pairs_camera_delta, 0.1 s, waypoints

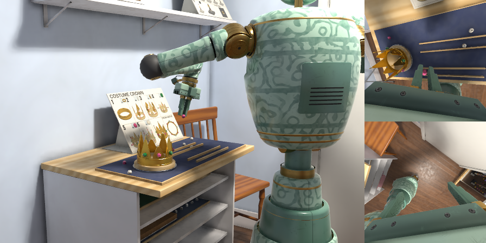R 801 -241 1841, 0 99 17, 98 -3 21, 110. L 1 -36 1664, -22 98 0, 78 17 61, 14. Base. Camera 438, 0 -99 -17

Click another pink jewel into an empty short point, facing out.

R: position x=+0 y=+0 z=+1 | L: position x=-44 y=+23 z=-15 rotation rx=-11.3 ry=+5.5 rz=-8.3 grip=-14 | base forward=+0 left=+0 turn_left=+0.0
